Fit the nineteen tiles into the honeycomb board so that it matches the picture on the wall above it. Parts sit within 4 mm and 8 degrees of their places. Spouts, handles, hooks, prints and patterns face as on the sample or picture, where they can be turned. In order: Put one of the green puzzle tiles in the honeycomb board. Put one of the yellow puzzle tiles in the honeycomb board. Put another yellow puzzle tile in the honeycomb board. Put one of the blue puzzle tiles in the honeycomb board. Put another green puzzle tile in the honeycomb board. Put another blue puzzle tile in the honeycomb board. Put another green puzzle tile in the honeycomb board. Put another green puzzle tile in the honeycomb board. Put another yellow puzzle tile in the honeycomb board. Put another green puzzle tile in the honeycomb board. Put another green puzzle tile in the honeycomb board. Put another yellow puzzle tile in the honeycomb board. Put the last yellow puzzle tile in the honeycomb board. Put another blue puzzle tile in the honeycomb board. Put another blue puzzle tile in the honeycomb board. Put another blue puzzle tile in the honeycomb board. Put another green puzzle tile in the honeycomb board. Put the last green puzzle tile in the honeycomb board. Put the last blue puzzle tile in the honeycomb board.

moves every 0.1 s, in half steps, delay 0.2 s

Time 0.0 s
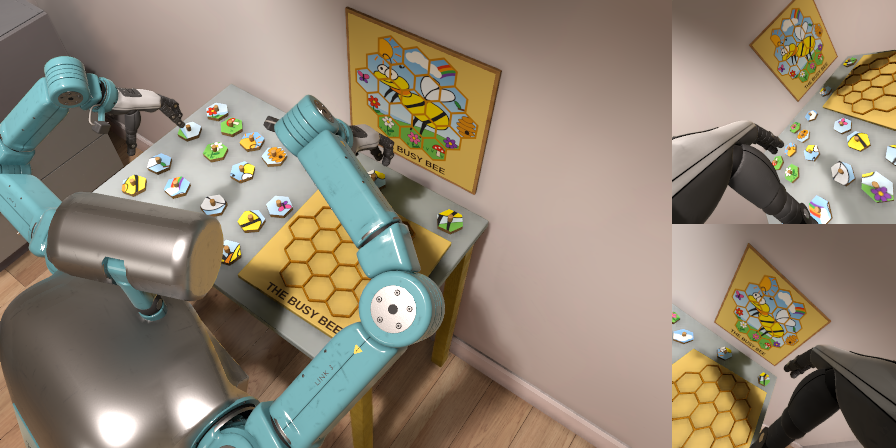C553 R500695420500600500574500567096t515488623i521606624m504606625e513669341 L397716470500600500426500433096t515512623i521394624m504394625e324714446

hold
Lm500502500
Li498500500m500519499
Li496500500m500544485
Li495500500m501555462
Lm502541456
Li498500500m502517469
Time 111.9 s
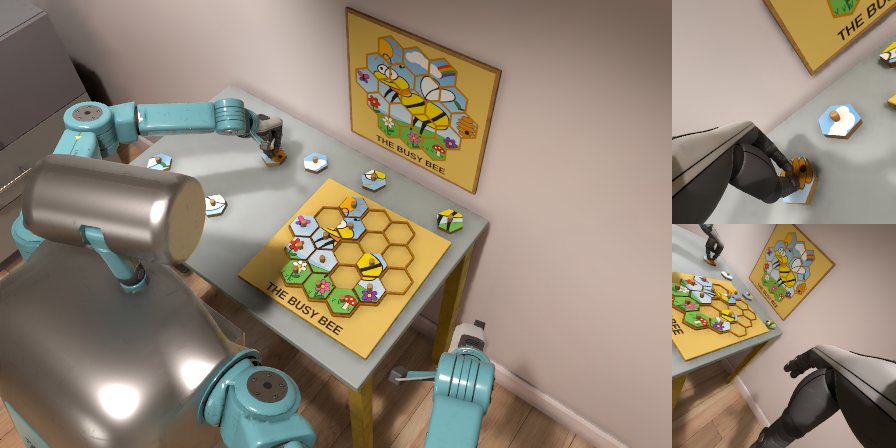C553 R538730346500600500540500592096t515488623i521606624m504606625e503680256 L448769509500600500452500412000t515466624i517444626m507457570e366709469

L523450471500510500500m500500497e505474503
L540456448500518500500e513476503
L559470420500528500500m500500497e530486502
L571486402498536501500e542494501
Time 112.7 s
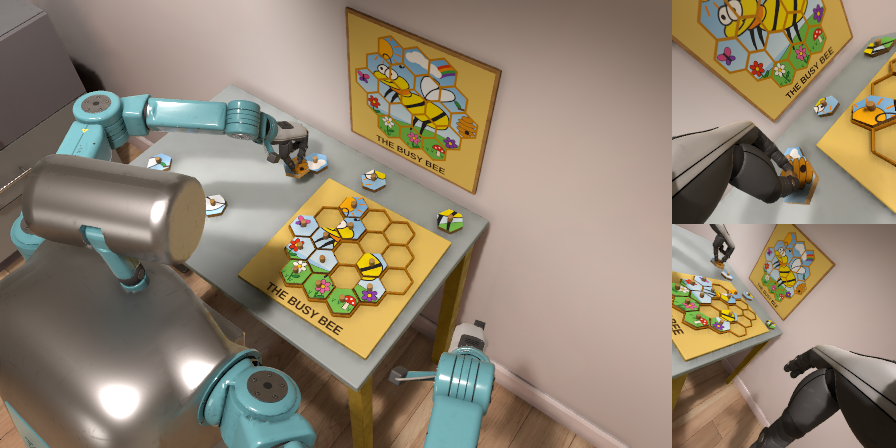C553 R538730346500600500540500592096t515488623i521606624m504606625e502680256 L471757479500600500423500437001t515466625i517444626m507456564e377704469

L579500392498540501500e571504485
L579500394499540498500e576504482
L581500391499538498500e578504475
L581500391500538500500e582504468
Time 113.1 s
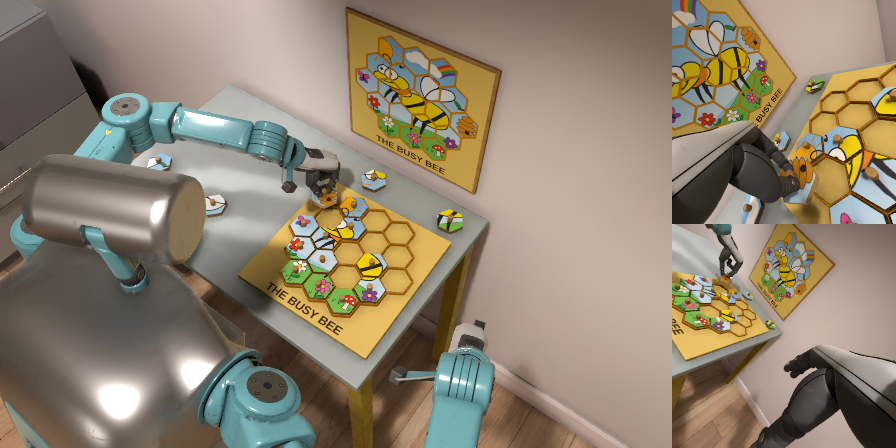C553 R538730346500600500540500592096t515488623i521606624m504606625e503680256 L486757459500600500409500458001t515466625i517444626m507455563e393704466

L579500392500540500500e583502461
L579502392500540500500e583504455
L579502394499538498500e583506447
L578504396498536499500e581508439
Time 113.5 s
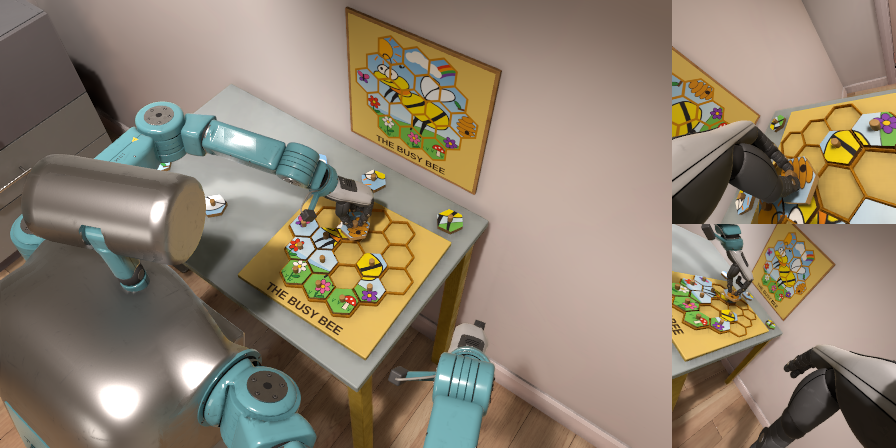C553 R538730346500600500540500592096t515488623i521606624m504606625e503681256 L505758433499600500401499489001t515466625i517444626m507455563e411705458

L566508408499532498500
L555510425499526498500
L534508456499518498500
L515506479
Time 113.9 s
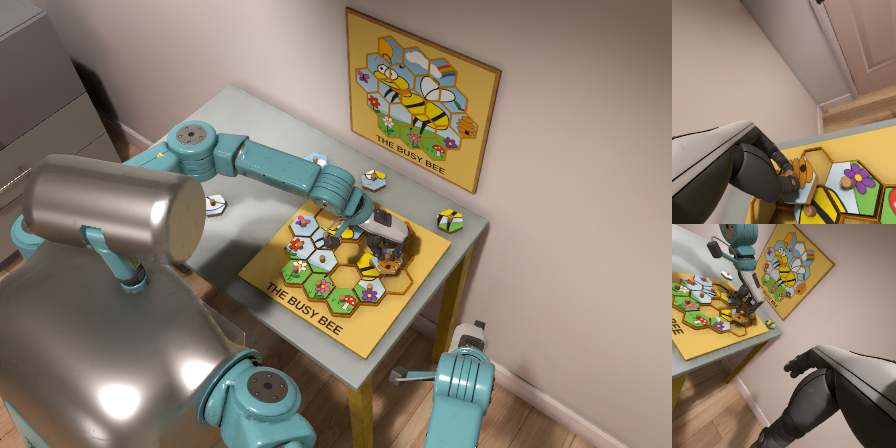C553 R538730346500600500540500592096t515488623i521606624m504606625e502681256 L518759415500600500401500511001t516466625i517444626m507455563e426707446

L505506495500502500500
hold
hold
hold
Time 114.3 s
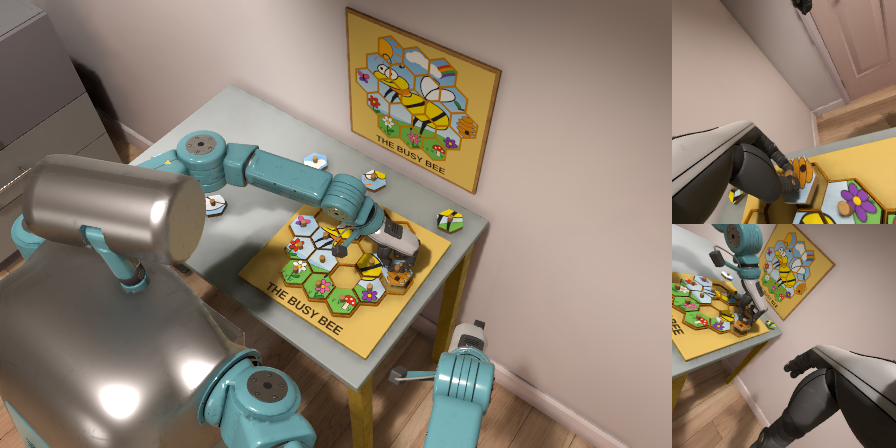C553 R538730346500600500540500592096t515488623i521606624m504606625e502681256 L519760413500600500401500513001t516466625i517444626m507455563e428708443

L499508502499498498500
L499518502499496498500
L499524502500496500500
L500524500
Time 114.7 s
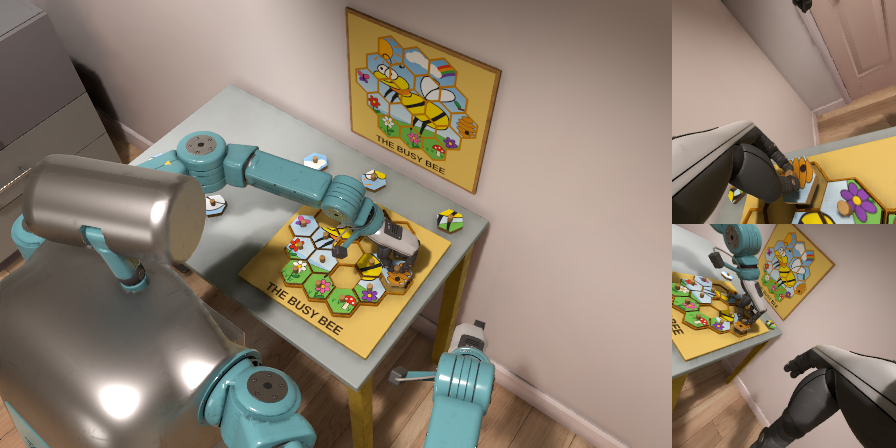C553 R538730346500600500540500592096t515488623i521606624m504606625e502681256 L519763414501600500401501511001t516466625i517444626m507455563e427709443

L500520500
L500516500
L500512500
L500508500t502491497i501508497
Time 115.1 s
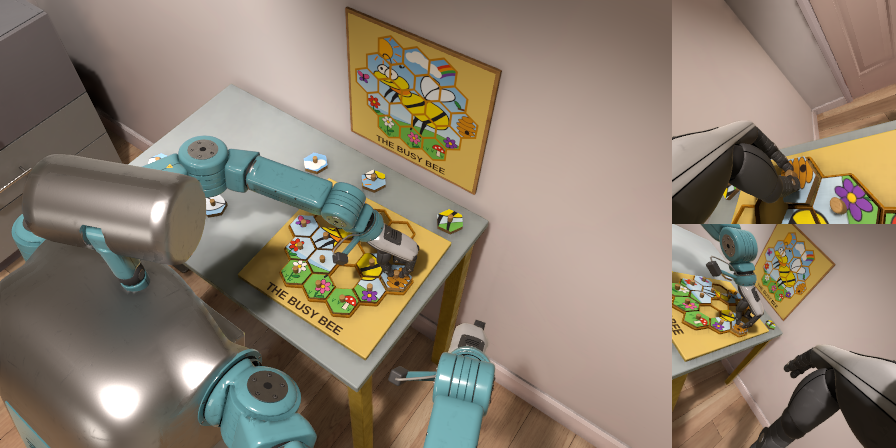C553 R538730346500600500540500592096t515488623i521606624m504606625e502681256 L519767414500600500401500511001t516466625i517444626m507455563e427712443

L500504500t500497499i500503499
Lt500501500i500499500
Lt500501500i500499500
Lt500502500i500498500
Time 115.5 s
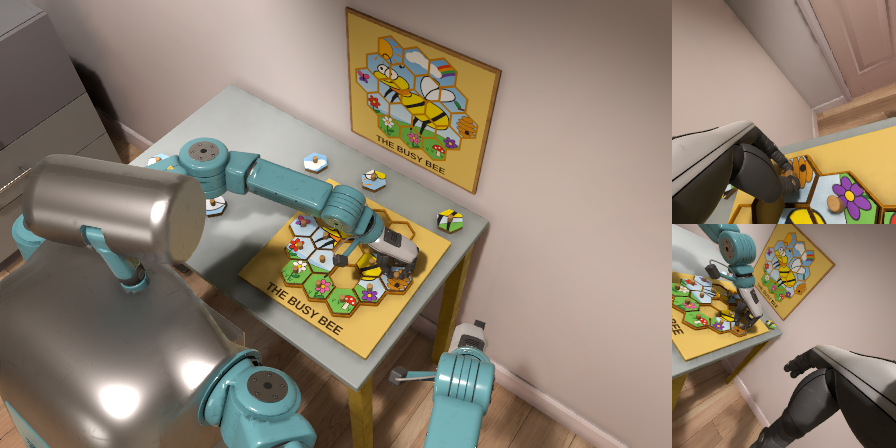C553 R538730346500600500540500592096t515488623i521606624m504606625e502681256 L519768414500600500401500511003t516467625i516443626m507455563e427712443

Lt500502500i500498500
Lt500505500i499493500m500500502
Lt500504500m500502504
Lt500501500i499496500m500501507
Lm500500504
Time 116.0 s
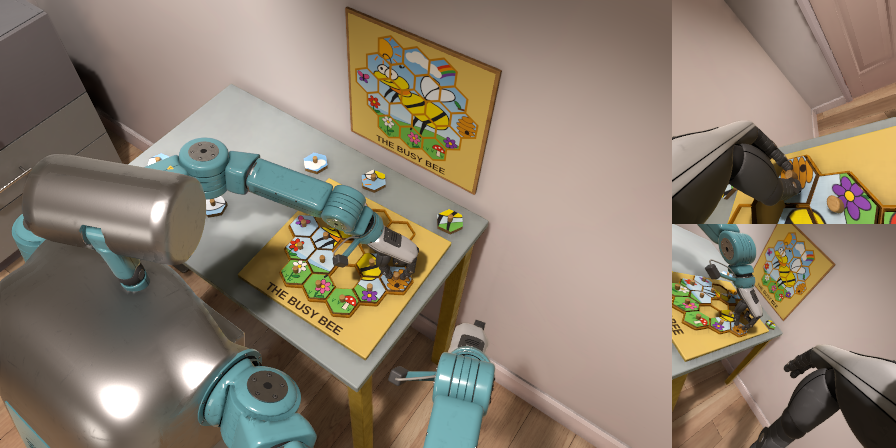C553 R538730346500600500540500592096t515488623i521606624m504606625e502681256 L519768414500600500401500511009t515471625i516438626m507456564e427712443

L500498500t500500499i500499499m500500503
L500492500t500502499i500498499m499500502
L500486500t500502500
L500476500m500500502
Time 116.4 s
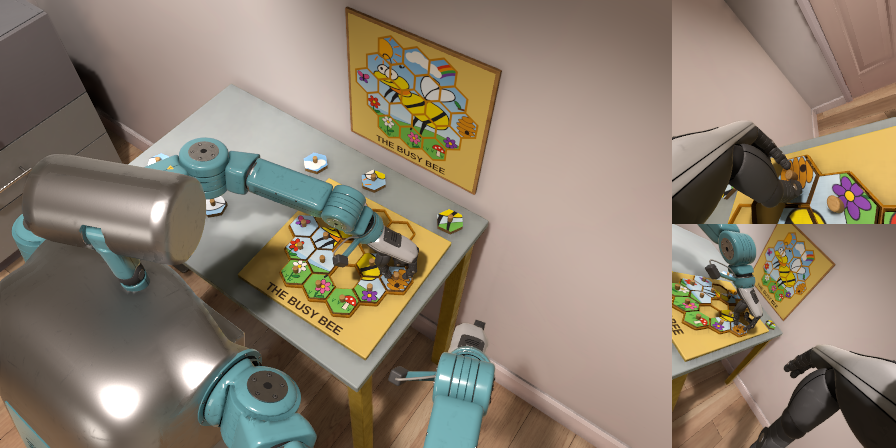C553 R538730346500600500540500592096t515488623i521606624m504606625e502681256 L519767414500600500401500511011t515472624i516435625m507457570e427712443

L500470500m500500502
L500468500m500500502e501474504
L500470500m500500502
L500480500m500500502
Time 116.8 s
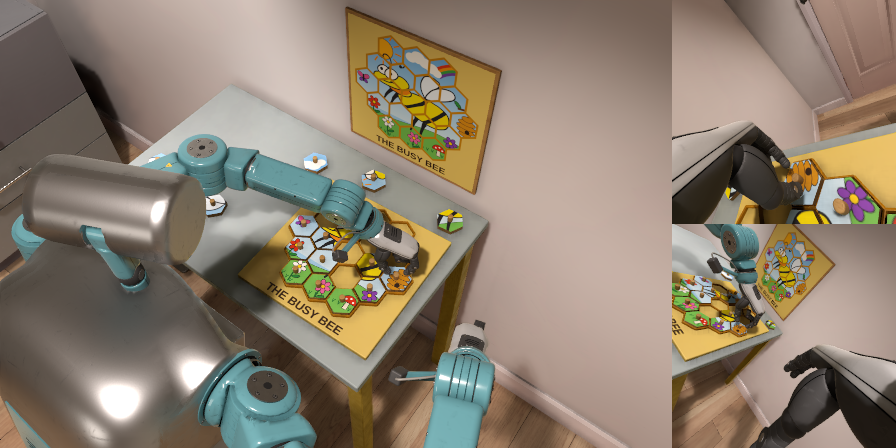C553 R538730346500600500540500592096t515488623i521606624m504606625e502681256 L519761414500600500401500511013t515473624i515434625m506457572e427709443

L500492500
hold
L500498500
hold
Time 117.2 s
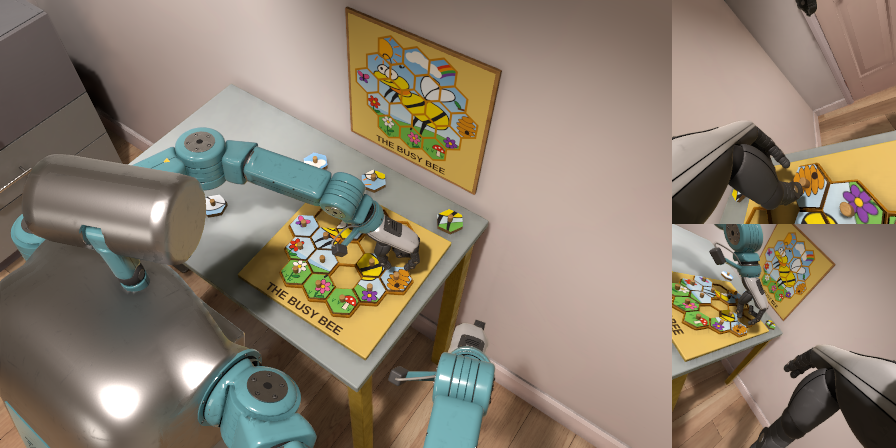C553 R538730346500600500540500592096t515488623i521606624m504606625e502681256 L519759414500600500401500511013t515473624i515433625m506457574e427707444

hold
hold
B500497501
B499487506
B498473513
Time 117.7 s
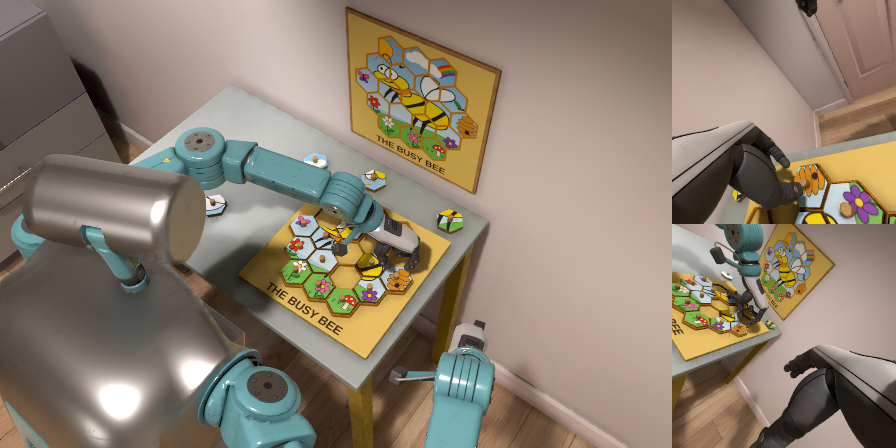C553 R538730346500600500540500592096t515488623i521606624m504606625e503681256 L519758414500600500401500511013t515473624i515433625m506457574e428707443

B497459519
B497449524
B497444527
B497442528
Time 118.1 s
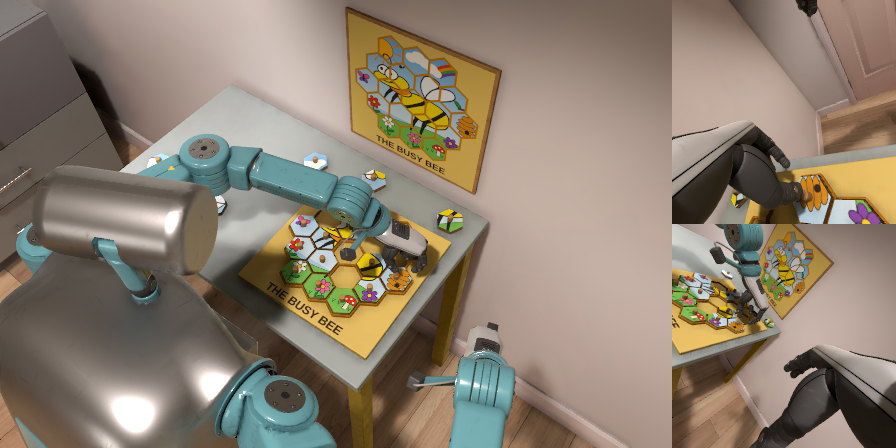C553 R547730343500600500536500593096t515488623i521606624m504606625e519681251 L525758410500600500400500506013t515473624i515433625m506457574e434707434

B497443527
B497449524
B497458520
B498470515
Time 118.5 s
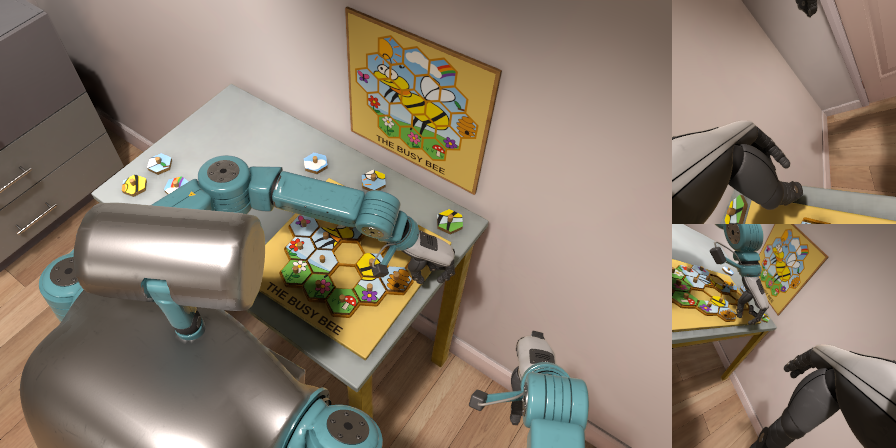C553 R566730338500600500528500596096t515488623i521606624m504606625e545681245 L538758403500600500400500498013t515473624i515433625m506457574e445707420

B499484508
L498500502
hold
hold
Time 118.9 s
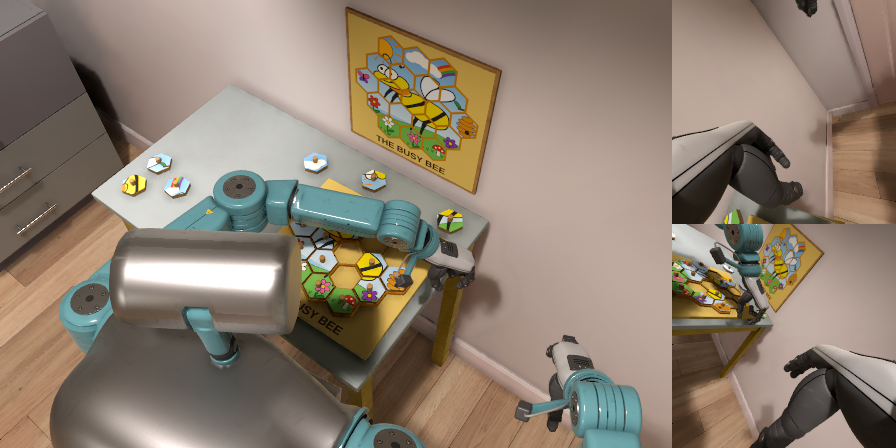C553 R574730337500600500524500597096t515488623i521606624m504606625e554681243 L544759401500600500400500494013t515473624i515433625m506457574e449707415

hold
hold
hold
L492500503500496500500
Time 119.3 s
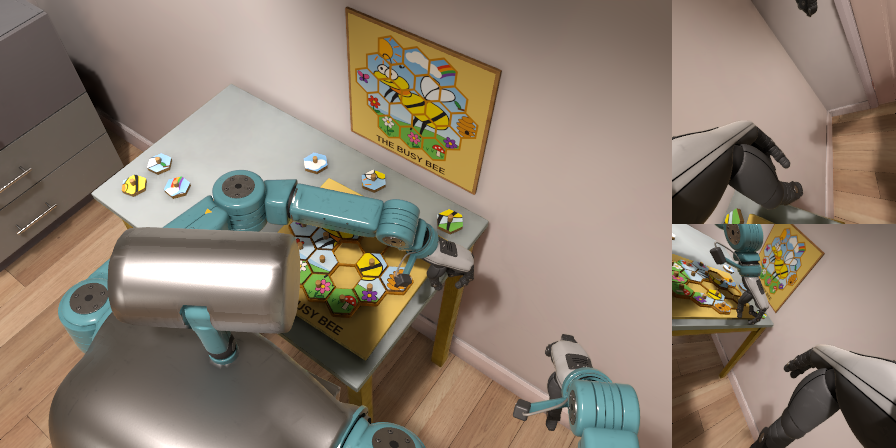C553 R574730337500600500524500597096t515488623i521606624m504606625e553681243 L544759401500600500400500494013t515473624i515433625m506457574e448707416

L481500510500492500500
L454500522500480502500
L427500535500466502500
L404500547500454500500
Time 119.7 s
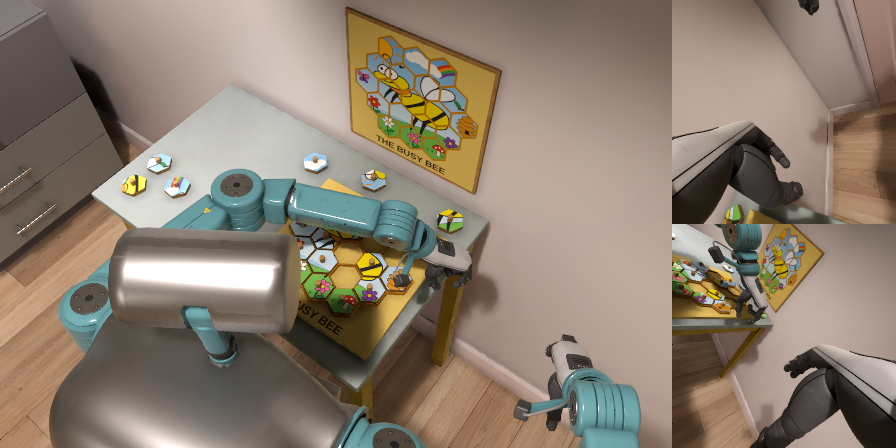C553 R574730337500600500524500597096t515488623i521606624m504606625e553681243 L539759403500600500401500487013t515473624i515433625m506457574e444706419

L389500555500448500500e410490547
L383500557500446500500e407490541
L383500557500446500500e409494533
L383502557498444502500e412498524
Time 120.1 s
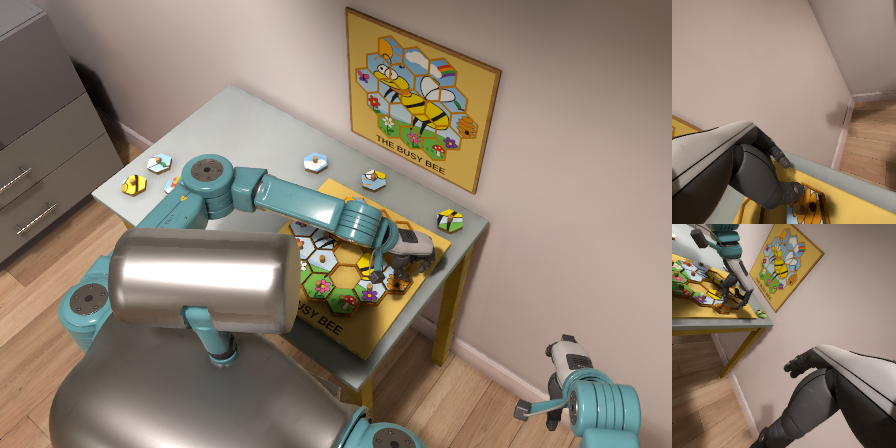C553 R574730337500600500524500597096t515488623i521606624m504606625e553681243 L517758414501600500412501453013t515473624i515433625m506457574e426705428

L383500557498444502500e415498516
L383500555500444502500e415498512
L381502556500444502500e416500506
L381502558500446502500e414500502
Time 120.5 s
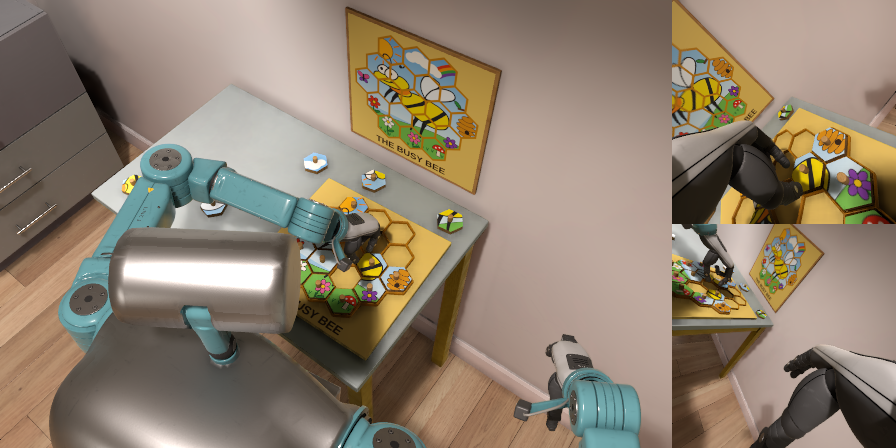C553 R574730337500600500524500597096t515488623i521606624m504606625e553680243 L495758425501600500433501425013t515473624i515433625m506457574e407704432

L381500558498446502500e417498496
L383500557498444504500e419498492
L383500557500444502500e422498485
L381502558500444502500e422498481
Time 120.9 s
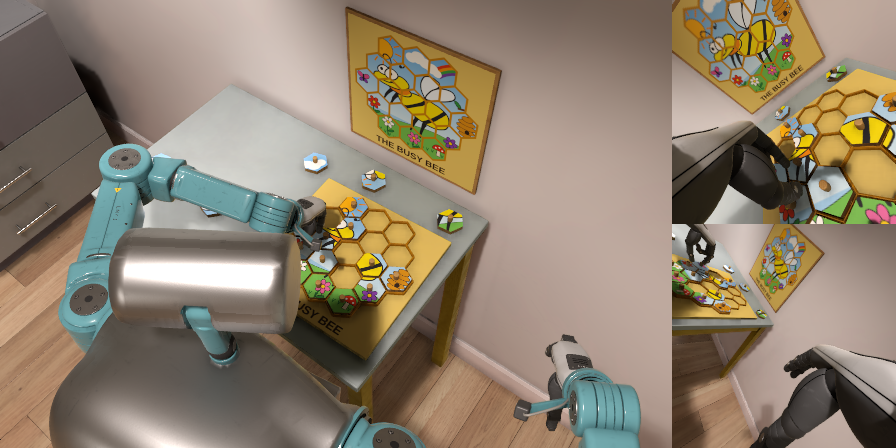C553 R574730337500600500524500597096t515488623i521606624m504606625e553681243 L470758437501600500468500405013t515473624i515433625m506457574e389704432

L381502558500446502500e426494479
L383500557500446502500
L383500557500446502500
L383500557500444502500
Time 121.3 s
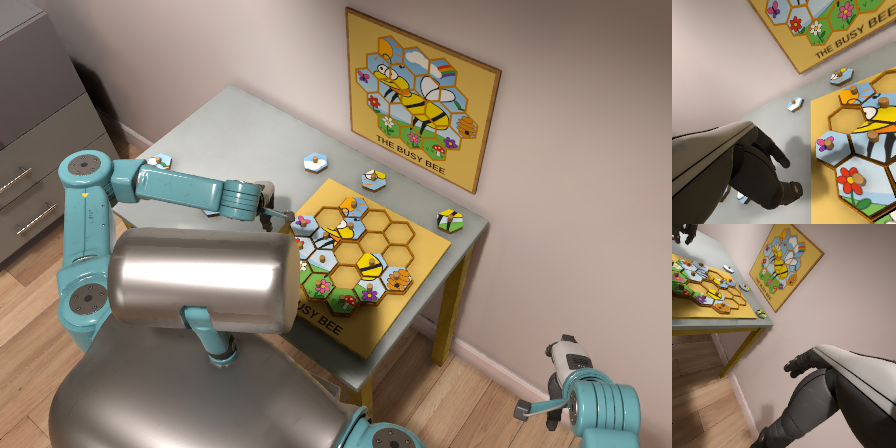C553 R574730337500600500524500597096t515488623i521606624m504606625e553681243 L445758449501600500508500400013t515473624i515433625m506457574e372704427

L383500555500444502500
L385500557500446500500e453492472
L385500557500446500500e459490474
L383500557500446502500
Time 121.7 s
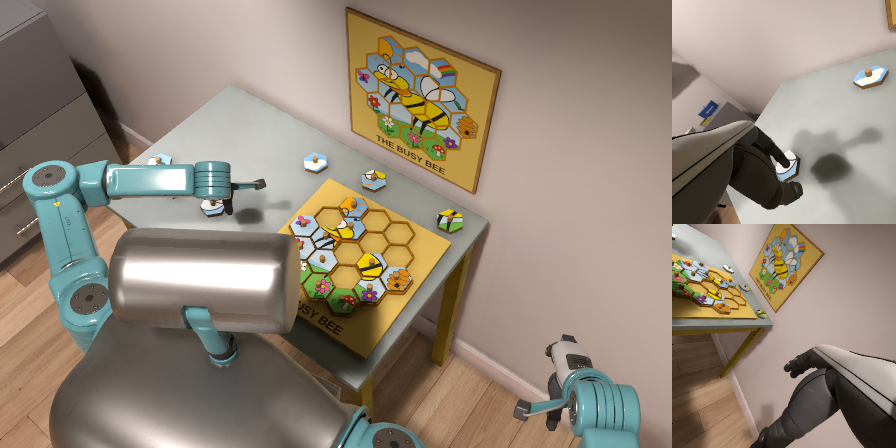C553 R574730337500600500524500597096t515488623i521606624m504606625e553681243 L420758461500600500547500412013t515473624i515433625m506457574e360703421

L383500555500446502500
L383500555500446500500
L383500557500446500500
L385506557502446502500
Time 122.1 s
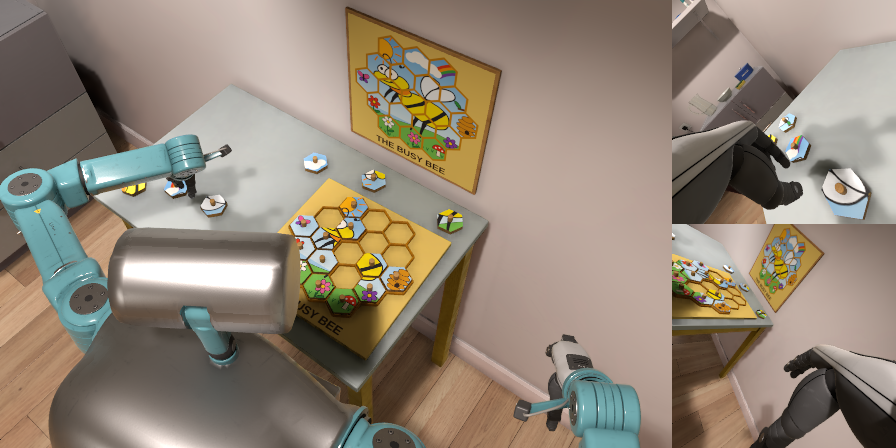C553 R574730337500600500524500597096t515488623i521606624m504606625e553680243 L392758474501600499580499441013t515473624i515433625m506457574e354703416

L389512555502446502500e509500507
L402520547500454502500e517500512
L421522540500464502500
L452520525502478502500
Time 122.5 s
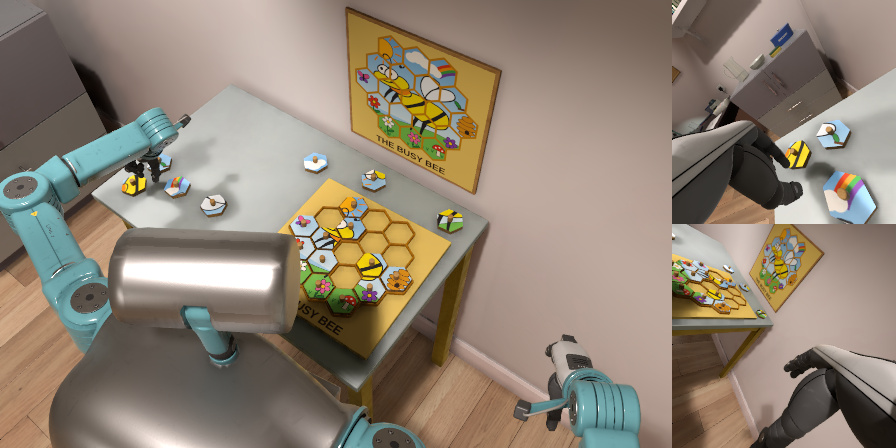C553 R574730337500600500524500597096t515488623i521606624m504606625e553681243 L371760484501600499596499472013t515473624i515433625m506457574e355703418

L479516512502490502500
L494510505
L500506502
hold
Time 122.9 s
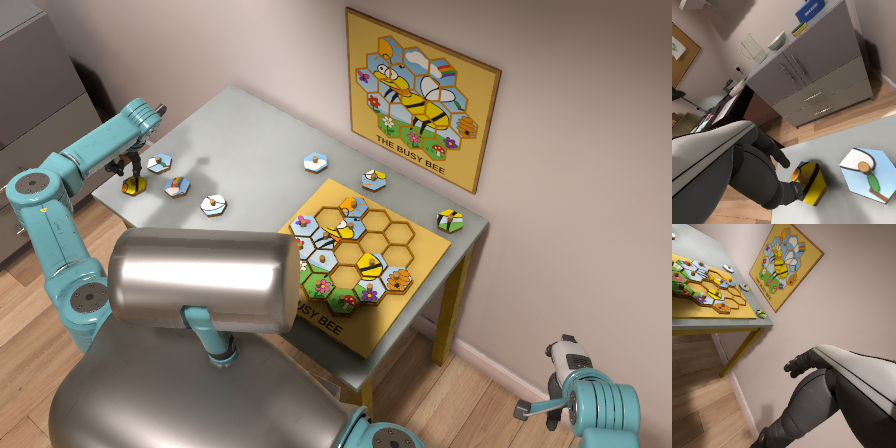C553 R574730337500600500524500597096t515488623i521606624m504606625e553680243 L362764489500600500599500486013t515473624i515433625m506457574e358704419

hold
hold
L500510500
L498520500t500497500i500502500
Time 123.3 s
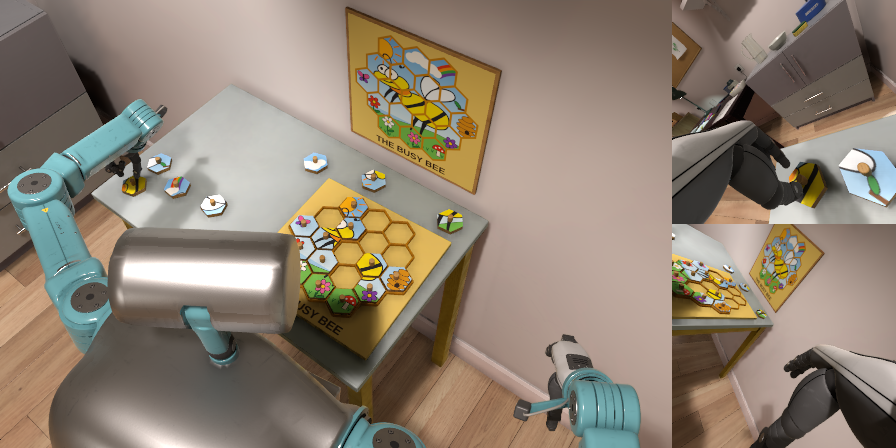C553 R574730337500600500524500597096t515488623i521606624m504606625e553680243 L362765489500600500599500485013t515473624i515433625m506457574e358704419

L498526502
L500526502t500493499i500506499m500500498
L502522500t500499500i499500500m500499500
L500516500t500496499i500503499m500499500
